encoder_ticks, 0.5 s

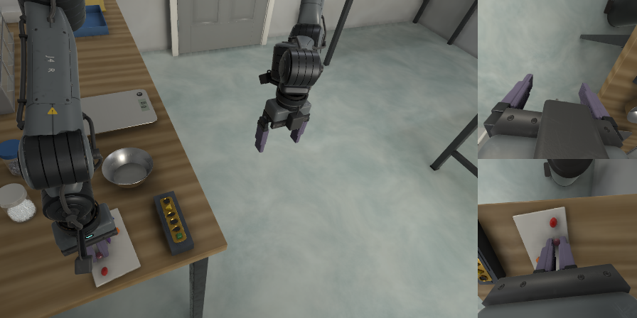R joints 71 45 -99 43 -65 7 -96, 543 -514 22, 0 0 -100, 12 -99 0, 13. L joints 25 -10 -43 86 26 -114 19, 460 -56 122, 0 0 -100, 0 -100 0, 94. Torso joints 421. Camera 889 -433 654, -57 36 -74, 42 90 12
2857,2557,921,2534,1311,2127,950,13,2336,1933,1556,3031,2345,752,2266,94,421

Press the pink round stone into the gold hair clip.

2896,2649,939,2790,1275,2044,1113,8,2336,1933,1556,3032,2345,752,2266,94,420
